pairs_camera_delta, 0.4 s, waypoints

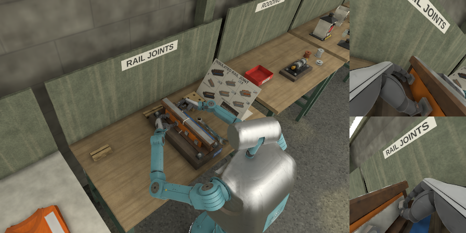R 24 -47 1695, -82 56 -13, -57 -80 18, 9, tips 15 31 124, 16 64 125, 7 45 62. L -34 26 1623, 66 -21 72, 67 59 -45, 72, tips 15 -3 125, 24 -90 125, 6 -90 125. Base. Camera 1329, 8 -67 -74

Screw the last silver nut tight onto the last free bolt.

R: position x=-1 y=+0 z=+0 rotation rx=-7.7 ry=+4.6 rz=-5.1 grip=-9 thumb thumb_x=+1 thumb_y=+15 thumb_z=-5 index index_x=+2 index_y=-15 index_z=-5 middle middle_x=+0 middle_y=+0 middle_z=+0 | L: position x=+2 y=-1 z=+1 grip=-1 thumb thumb_x=+2 thumb_y=-2 thumb_z=+0 index index_x=+0 index_y=+0 index_z=+0 middle middle_x=+0 middle_y=+0 middle_z=+0 | base forward=+0 left=+0 turn_left=+0.0
